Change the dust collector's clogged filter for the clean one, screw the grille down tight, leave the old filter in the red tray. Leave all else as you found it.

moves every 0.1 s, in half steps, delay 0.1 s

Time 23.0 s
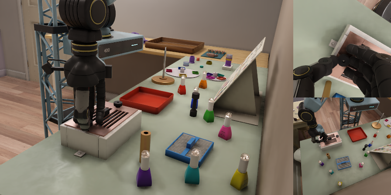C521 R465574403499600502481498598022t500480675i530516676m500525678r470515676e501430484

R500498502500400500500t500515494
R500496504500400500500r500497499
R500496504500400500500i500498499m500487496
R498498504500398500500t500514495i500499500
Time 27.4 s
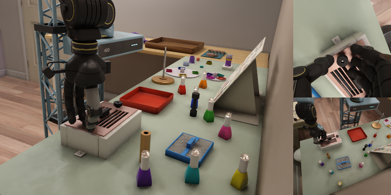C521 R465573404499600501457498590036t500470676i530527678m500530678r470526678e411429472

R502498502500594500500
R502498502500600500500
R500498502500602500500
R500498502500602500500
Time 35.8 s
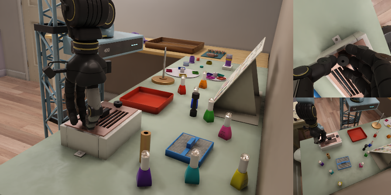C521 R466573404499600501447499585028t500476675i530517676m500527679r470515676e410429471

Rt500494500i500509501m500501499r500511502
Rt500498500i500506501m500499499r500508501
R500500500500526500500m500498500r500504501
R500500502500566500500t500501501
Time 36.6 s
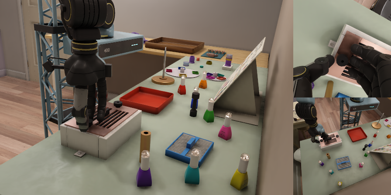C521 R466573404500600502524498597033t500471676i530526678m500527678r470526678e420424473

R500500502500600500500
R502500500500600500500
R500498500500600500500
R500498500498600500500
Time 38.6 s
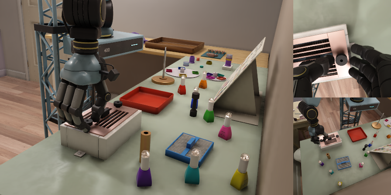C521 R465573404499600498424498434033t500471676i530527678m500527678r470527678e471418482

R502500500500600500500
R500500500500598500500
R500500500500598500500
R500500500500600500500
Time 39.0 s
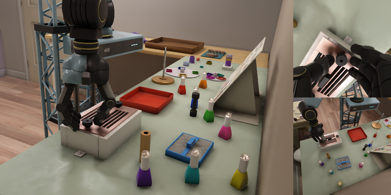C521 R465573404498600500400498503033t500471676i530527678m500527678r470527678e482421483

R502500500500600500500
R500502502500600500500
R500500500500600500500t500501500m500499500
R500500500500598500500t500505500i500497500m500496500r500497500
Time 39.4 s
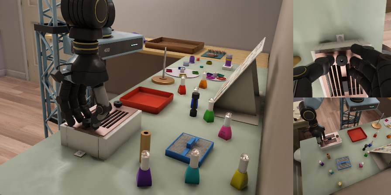C521 R465573404499600501430499571033t500471676i530527678m500527678r470527678e493425484

R500502498500598500500t500506500i500496500m500495500r500496500
R500502496500580500500t500506500i500496500m500495500r500496500
R500500498500542500500t500505500i500496500m500494500r500496500
Rt500500499i500496500m500499499r500496500
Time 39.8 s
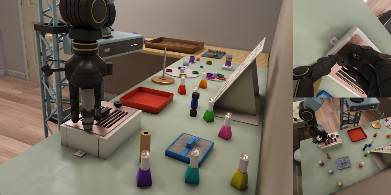C521 R465573404499600501478499597024t500477676i530522678m500524679r470523678e500429484

Ri500496500m500499499r500496500
Rt500503499i500501500m500497499r500501500
R500500500500480500500t500507499i500500499m500495500r500500499
R500500500500442500500t500510498i500499499m500494499r500499499
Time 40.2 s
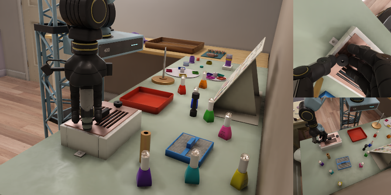C521 R465573404499600501473499596023t500477676i530521678m500523679r470521678e500429484

R502500500500412500500t500510497i500497499m500493498r500497499
R502502500500400500500r500498500e448474496
R502500502500400500500t500508497
R500500502500400500500m500492498
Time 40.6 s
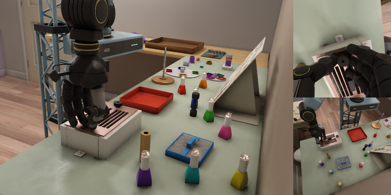C521 R466574404499600501417498556021t500479676i530518677m500523679r470519677e490424483

R500500502500400502500
R500500502500400502500
R498500502500400500500
R498500502500400500500
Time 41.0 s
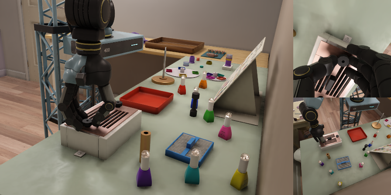C521 R466574404498600499401497484021t500479676i530518677m500523679r470519677e480420483

R498500502500400500500
R496500502500400500500
R496500502500402500500
R496500502500402500500
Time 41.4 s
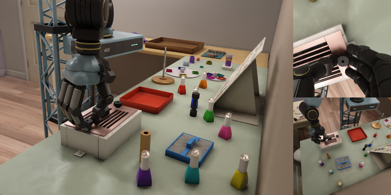C521 R466574405498600498439497421021t500479676i530518677m500523679r470519677e470417482

R496500500502400500500
R496500500502400500500e439496491
R496500500500400500500
R496500500500400500500
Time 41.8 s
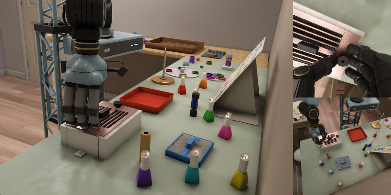C521 R465574405499600498509498400021t500479676i530518677m500523679r470519677e458416481

R496500498502400500500
R496500498502400500500
R496500498500402500500
R496500498500402500500
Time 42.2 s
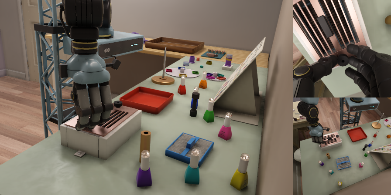C521 R465574405501600498575498434021t500479676i530518677m500523679r470519677e448416479

R496500498502400500500
R498500496502400500500
R498502496500400500500
R498502498500400500500
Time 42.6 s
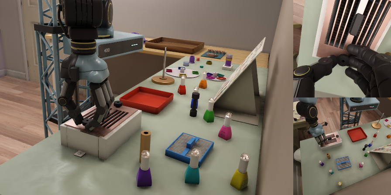C521 R465574404501600500600499503021t500479676i530518677m500524679r470519677e437418477

R500500498500400500500
R500500498502402500500m500490497r500499500
R500502498502402500500
R502502498500400500500
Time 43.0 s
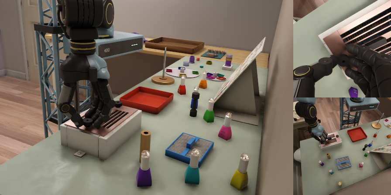C521 R465574404501600501572498570021t500480675i530518677m500524679r470518677e427421475

R502500500500400500500e449520488
R502502500500400500500
R500502500500400500500
R502500500500400500500
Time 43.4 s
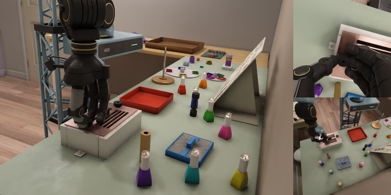C521 R465574404500600502504498600021t500480675i530518677m500524679r470518677e417426473

R502500500500402500500
R502496502500414500500e457522493
R502476502500454500500e461512505
R507460505500496500500e476498513
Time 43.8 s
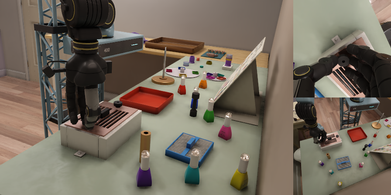C521 R466572404499600501449498586021t500480675i530518677m500524679r470518677e408430472

R531458512500522500500t500506499e508482515
R562468522500534500500e541474509
R591482533500544500500e566474504
R606490541500550500500
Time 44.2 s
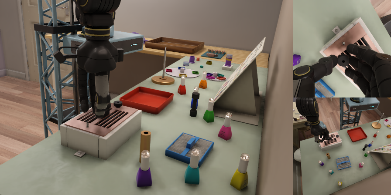C521 R478565408499600501470499595021t500479676i530518677m500524679r470518677e415425474

R614498542500552500500
R614506542500554500500
R610522542500554500500
R596540536500552498500
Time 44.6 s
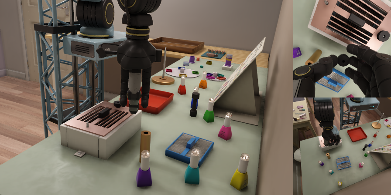C521 R502566417499600501509499600021t500479676i530518677m500524679r470518677e435422473

R570570525500552498500
R539592515500548498500
R515594508500540500500
R502578502500528500500t500504499m500493498e546530473
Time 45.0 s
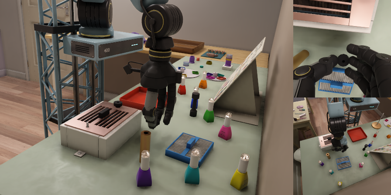C521 R512584421500600502543498590021t500479676i530518677m500524679r470518677e449428466

R498552500498514498500t500501500m500498500e528520483
R500530500t500499500i500501500m500501500e511514489
Rr500501500
R500504500500500500500t500499500i500502500m500501500r500502500
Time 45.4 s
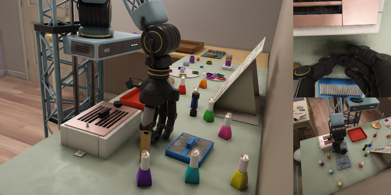C521 R512591421501600501549499587023t500479676i530518677m500525679r470518677e453431463

Rt500498500i500502500m500501500
Rt500495500i500504500m500504500r500505500
Rt500490500i500507501m500507500r500507501
Rt500489500m500507499
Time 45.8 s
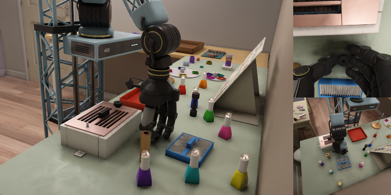C521 R512591421501600501549499587027t500477675i530522677m500527679r470522677e453431463

Rt500489500r500504501
Rt500491500
Rt500493501i500501500m500499500
R498500498498500502500t500498501i500502500m500496500r500502500
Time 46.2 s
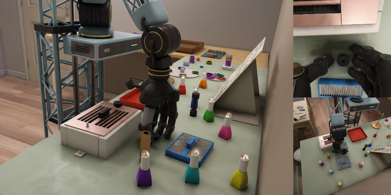C521 R512591421501600501549499587041t500468675i530526678m500532678r470526678e454432463

R498488498498510502500t500501500i500501500m500499500r500501500
R500472500498530502500t500506499i500499499m500499499r500499499
R500460502500556500500t500509498i500496499m500498499r500497499
R500456502500584500500r500497499
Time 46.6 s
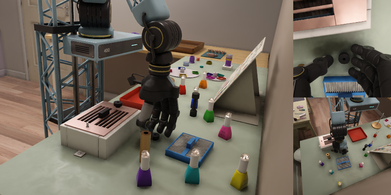C521 R512586421500600500568500574035t500471675i530526677m500530677r470526677e456427468

R500456500500600500500t500498501i500502501m500498501r500502501
R502456500500604500500m500499501
R500456500500604500500
R500458500500604500500
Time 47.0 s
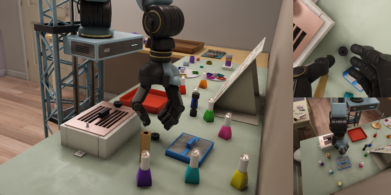C521 R512577421500600499600500506034t500471675i530527678m500528678r470527678e464419478

R500458500500604500500
R500456500500602500500
R496458503500602500500
R491460505500600500500
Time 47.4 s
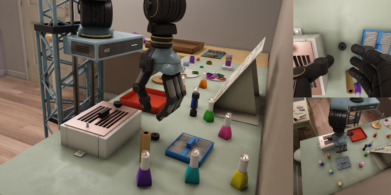C521 R511568421500600499575500434035t500470675i530527678m500528678r470528678e470413488

R487464508500598500500e513478540
R482468512500598500500
R476472515500598498500
R474478519500598500500
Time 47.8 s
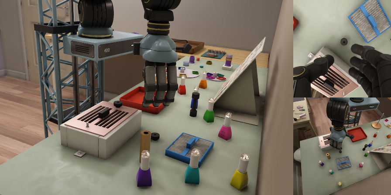C521 R508561423500600499511499401035t500470675i530527678m500528678r470528678e473409497

R469482520500600500500
R469488520500600500500
R467490522500598500500
R467494522502598500500
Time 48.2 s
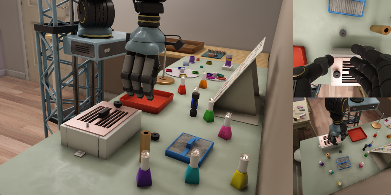C521 R501558428500600499441499420035t500470675i530527678m500528678r470528678e475405505

R467498522502598500500
R465500522500598500500
R465502522500598500500
R465504522500600500500
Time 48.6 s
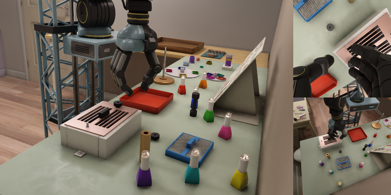C521 R493557433500600500402500481035t500470675i530527678m500528678r470528678e478404511

R467508520500600500500
R467512522500600500500
R467516522502602500500e519502508
R472522519502602500500e524506503
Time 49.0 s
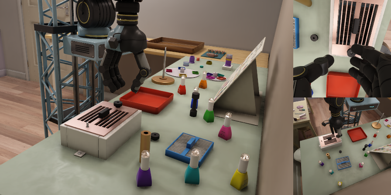C521 R486560437501600500416501554035t500470675i530528678m500528678r470528678e481404514

R474528515500604502500e534512498
R480534512500604502500e545520493
R487538508500602500500e554526488
R493544505500586500500e574538487
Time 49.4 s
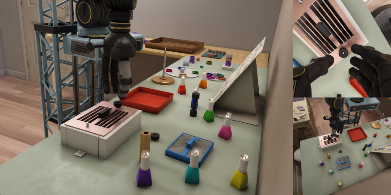C521 R482567440500600500478500598035t500470675i530528678m500528678r470528678e490408513

R498544502500566500500e588548489
R500536500500538500500e566540490
R500524500
R498512502
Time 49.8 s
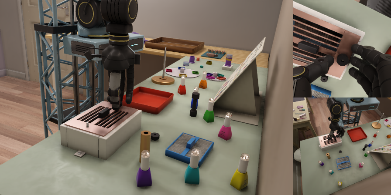C521 R481574440500600500510500599035t500470675i530527678m500528678r470528678e503415510

hold
Ri500501501
hold
Rt500500501i500500501m500499500r500498500
R500502498502498500500t500504501i500497501m500495500r500495500
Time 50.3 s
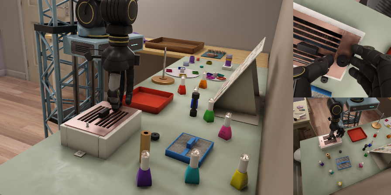C521 R481574440500600499510501599035t500470675i530527678m500528678r470527678e503415510

R498498498504498500500t500507500i500493500m500492500
Rt500505500i500495500m500495500r500495500
R500500500502500498500t500506500i500495500m500501500r500495500
R500500498t500505500i500496500m500501500r500495500
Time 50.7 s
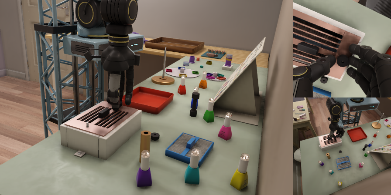C521 R481574440500600501510499599025t500475676i530522678m500524678r470522678e504416510

Rt500502500i500499500m500498500r500499500
Rt500507497i500497498m500493498r500497498
R500500500500482500500t500513494i500494497m500489497r500494497
R500500500500442500500t500516493i500493497m500489496r500493497
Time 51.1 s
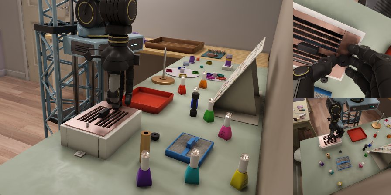C521 R481574440500600501505499600021t500479675i530518676m500524678r470517677e503415509

R502498500500408500500t500514494
R502496502500396500500t500514494i500496499m500487496r500496499
R502496504500394500500t500514495
R500498504500392500500i500498500
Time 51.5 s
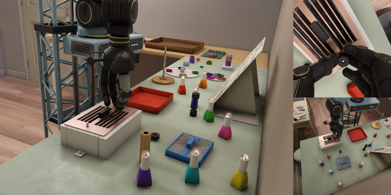C521 R482574440499600501438498578020t500480674i530512675m500524678r470511675e494412507

R500498504500392500500r500499500
R499496506500392500500t500515494r500499500
R497498506500394500500e447482490
R497498506500394500500
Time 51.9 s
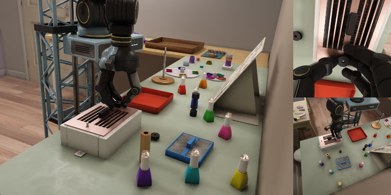C521 R482574440498600500400498510020t500480675i530511675m500524678r470510675e484409505

R496498503500392500500t500513495m500487497
R494498503500392500500r500500501
R494498503500394500500t500512496i500501501m500488497r500501501
R494498503500396500500
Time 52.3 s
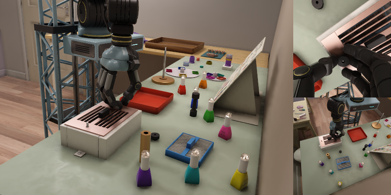C521 R482574441498600498424498435020t500479675i530511675m500523679r470511676e475406503

R494498501500396500500t500511496i500501501m500489497r500501500
R494498501500398500500t500510497i500501501m500490497r500502501
R492498499502398500500t500509497i500502501
R494498499502398500500t500507497m500491497r500502500
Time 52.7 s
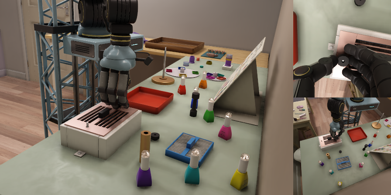C521 R482574441499600498490498401021t500479675i530513676m500523679r470512676e466405500

R494500499500398500500i500502500m500492497r500502500
R494500497500398500500t500506498i500502500
R494498497500398500500e450502484
R495498495500398500500t500509497i500499500m500489497r500499500
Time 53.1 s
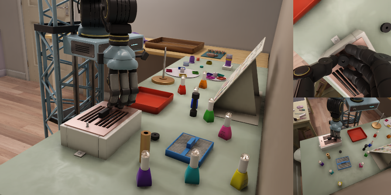C521 R482574441501600498561498421021t500479675i530515677m500524679r470514676e457405497

R495498495500398500500t500511496i500498499
R497500496500398500500m500488497r500498500
R497500496500398500500
R498498496500400502500t500509497i500499500
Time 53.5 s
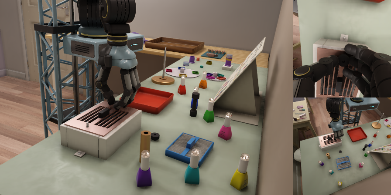C521 R481574441502600499599498485021t500480675i530513676m500524679r470512676e448407494

R500498496500398502500t500507497
R500500496500394500500t500507498i500501501m500489497r500501500
R500500496500394500500t500506498m500490497e446516477
R500500496500394500500t500505499i500502501r500502501
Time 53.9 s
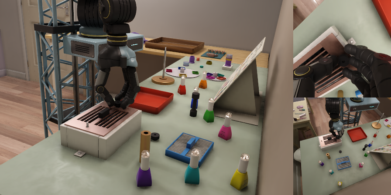C521 R481574440501600501581499559021t500480675i530513676m500524679r470512676e438409490

R502500498500394502500r500502501
R502500498500394502500t500504499m500491498
R502500498500394500500t500503499i500502501r500502501
R502500500502394500500m500492498
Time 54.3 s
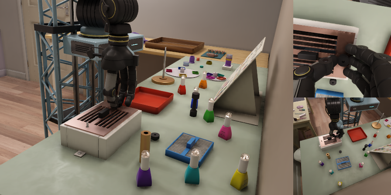C521 R482574440500600501514499599021t500479676i530515677m500524679r470514677e428413486

R502500500500394500500t500502499i500501500m500495498r500501500
R502502500500396500500t500501500i500499500m500499500r500499500
R502500502500404500500t500501500i500499499m500501500
R500500500500438502500t500499500i500500499r500500499
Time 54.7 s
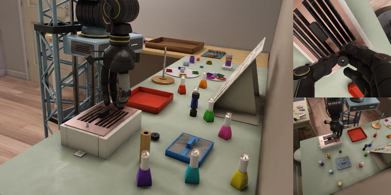C521 R482574440499600501441499581023t500478676i530515677m500524679r470514677e418418481

R500502502500476500500i500501500m500501500r500501500
Rt500499500i500502501m500502500r500502500
Rt500497499i500504500m500504499r500504500
R500500500t500493499i500509500m500506499r500510500
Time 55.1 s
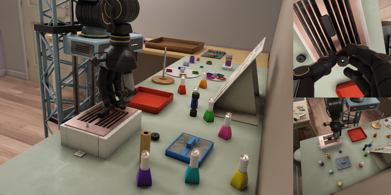C521 R482574440499600501433499574026t500476676i530517677m500526679r470516677e417419481

Rt500492499i500510500m500504499r500510500
Rt500495500i500508501m500501500r500508501
R500500500500508500500t500498500m500498500r500505501
R500500502500542500500e515492508
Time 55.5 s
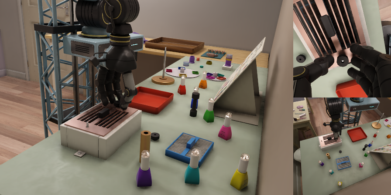C521 R482574440499600501435499576036t500470675i530526678m500529678r470526678e417419481

R498498502500580500500
R500498502500598500500
R500498502500602500500m500499500
R500500502500602500500
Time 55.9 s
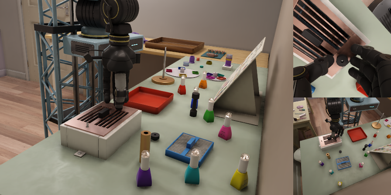C521 R482574441500600502496498600034t500470675i530526678m500528678r470527678e426414485

R498498502500604500500
R500500500500604500500
R500500500500606500500
R500500500500606500500
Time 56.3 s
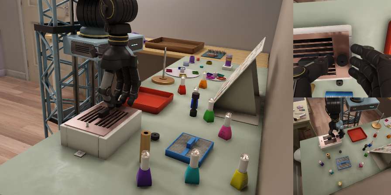C521 R482574441501600501568498573034t500470675i530526678m500527678r470527678e436410489

R500498500500606500500
R500498500500604500500
R500500500498602500500
R500500502500602500500
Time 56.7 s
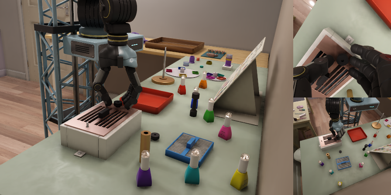C521 R482574440502600500600498504034t500470675i530526678m500527678r470527678e446407493

R500500500500600500500
R500500500500600500500
R500500500500600500500e535496512
R500500500500600500500
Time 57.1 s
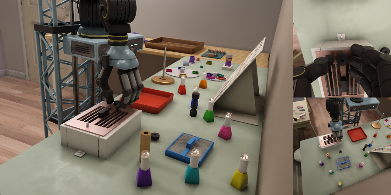C521 R482574441501600499575498434034t500470675i530527678m500527678r470527678e454406496

R500500500500602500500
R502500500500602500500
R500498500500600500500
R498498500500600500500
